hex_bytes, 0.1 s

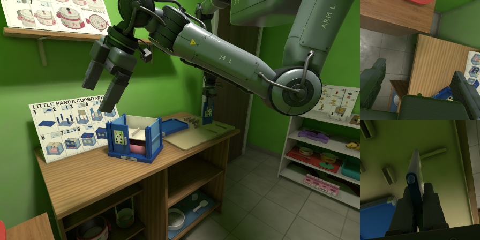R 198 316 1198, 0 100 1, 58 1 -82, 14. L -193 90 429, -51 86 0, -63 -37 68, 94. Base. Camera 500, 1 33 94, 100 -2 0

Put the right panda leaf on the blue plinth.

6F58D87F07FB7FD865FFF800800800800800800000800800800
